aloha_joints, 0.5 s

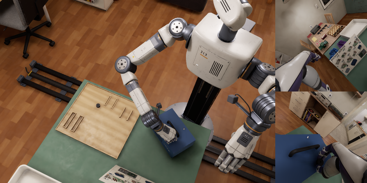R joints 52 30 -80 95 88 -58 -54, 414 6 114, -1 4 -100, -31 95 4, 17, tips 15 32 123, 24 63 125, 7 65 125, -10 40 63, -21 39 57. L joints 109 54 -66 104 82 -102 47, 522 259 602, 0 0 -100, -100 0 0, 96, tips 15 12 123, 21 -106 124, 4 -106 125, -13 -107 122, -28 -104 102. Torso joints 782. Base. Camera 954 171 1487, -42 -30 -86, -62 79 3
[1.900, 0.941, -1.147, 1.809, 1.428, -1.772, 0.814, 1.00, 0.015, 0.012, 0.123, 0.021, -0.106, 0.124, 0.004, -0.106, 0.125, -0.013, -0.107, 0.122, -0.028, -0.104, 0.102, 0.912, 0.515, -1.391, 1.666, 1.537, -1.004, -0.948, 0.18, 0.015, 0.032, 0.123, 0.024, 0.063, 0.125, 0.007, 0.065, 0.125, -0.010, 0.040, 0.063, -0.021, 0.039, 0.057, 0.782, 0.000, 0.000, 0.000]

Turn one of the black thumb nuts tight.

[1.902, 0.940, -1.148, 1.809, 1.428, -1.774, 0.816, 1.00, 0.015, 0.012, 0.123, 0.021, -0.106, 0.124, 0.004, -0.106, 0.125, -0.013, -0.107, 0.122, -0.028, -0.104, 0.102, 0.513, 0.542, -1.129, 2.010, 0.491, -1.044, 0.322, 0.02, 0.017, 0.044, 0.119, 0.023, 0.056, 0.123, 0.006, 0.055, 0.121, -0.010, 0.040, 0.059, -0.021, 0.040, 0.053, 0.782, 0.000, 0.000, 0.000]
